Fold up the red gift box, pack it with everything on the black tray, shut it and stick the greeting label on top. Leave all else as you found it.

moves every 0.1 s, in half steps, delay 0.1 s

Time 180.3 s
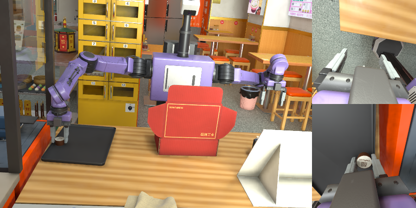C519 R408655567500600500400500490043e419584649 L659621650501600500400501495094e668606723

R500430500500500500504
R500432500
R500460502
hold
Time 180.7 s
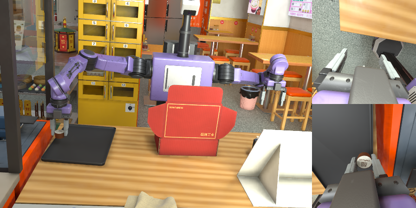C519 R408645567500600500400500490043e419581650 L660621650501600500400501495094e668606723

hold
R500500500
hold
hold
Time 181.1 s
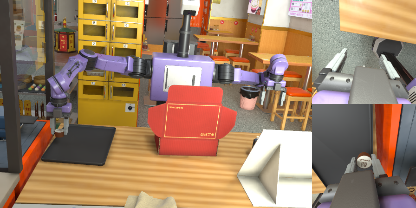C519 R408645567500600500400500490043e419581650 L659621650501600500400501495094e668606723

hold
hold
R522460502
R551424506
R587410509e498474518
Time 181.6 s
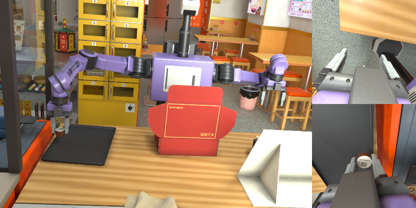C519 R411640567500600500400500490043e419579651 L659621650501600500400501495094e668606723

R612430515
R628462517
R636484517
R640496516
